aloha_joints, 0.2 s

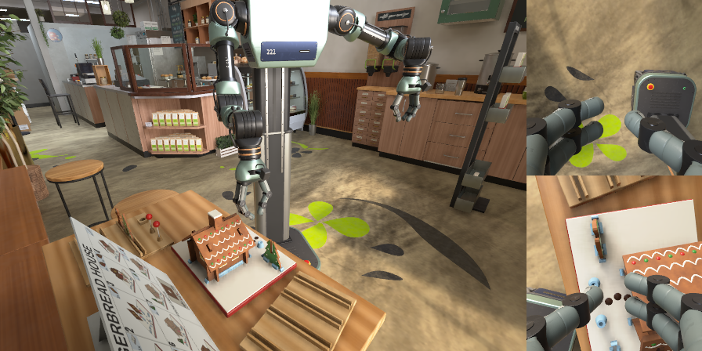R joints 18 3 80 3 -85 70, 564 -262 165, 21 -1 -98, 32 -94 8, 18, tips 0 -18 146, 12 17 147, -12 17 147. L joints -13 72 128 68 -90 126, 351 381 331, 0 0 -100, -1 -100 0, 17, tips 0 18 146, 12 -17 147, -12 -17 146. Torso joints 891. Base. Camera 1146 -394 546, -88 24 -42, 27 96 -2
[-0.232, 1.254, 2.235, 1.181, -1.575, 2.191, 0.14, 0.000, 0.018, 0.146, 0.012, -0.017, 0.147, -0.012, -0.017, 0.146, 0.307, 0.059, 1.390, 0.052, -1.483, 1.228, 0.14, 0.000, -0.018, 0.146, 0.012, 0.017, 0.147, -0.012, 0.017, 0.147, 0.891, 0.000, 0.000, 0.000]

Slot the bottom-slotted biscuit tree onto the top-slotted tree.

[-0.229, 1.249, 2.235, 1.178, -1.580, 2.189, 0.14, 0.000, 0.019, 0.146, 0.012, -0.017, 0.146, -0.012, -0.017, 0.146, 0.215, 0.161, 1.559, 0.130, -1.580, 1.302, 0.14, 0.000, -0.018, 0.146, 0.012, 0.017, 0.147, -0.012, 0.017, 0.147, 0.891, 0.000, 0.000, 0.000]
